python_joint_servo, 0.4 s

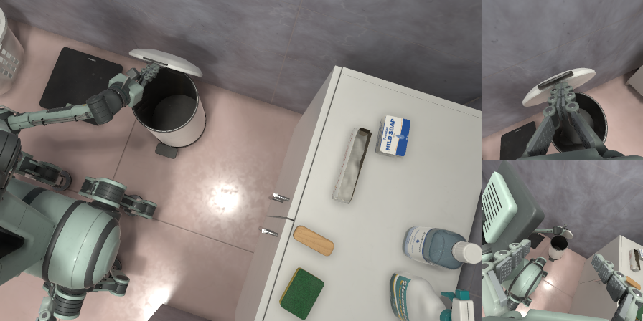R joints 105 29 -42 98 -45 87 -15, 338 29 1135, -24 78 -58, 94 33 5, 116. L joints -36 8 40 139 -13 -80 -129, 232 583 586, 18 77 -61, 97 -24 -2, 0. Torso joints 157. Camera 617 254 1727, -4 13 -99, 95 32 1
right.servo_j([1.835, 0.509, -0.738, 1.704, -0.778, 1.510, -0.267])
right.gripper.move(0.116)
left.servo_j([-0.628, 0.134, 0.707, 2.434, -0.222, -1.390, -2.247])
left.gripper.move(0.000)
torso.move(0.157)

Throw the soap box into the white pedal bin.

left.servo_j([-0.575, 0.280, 0.866, 2.284, -0.056, -1.379, -2.292])
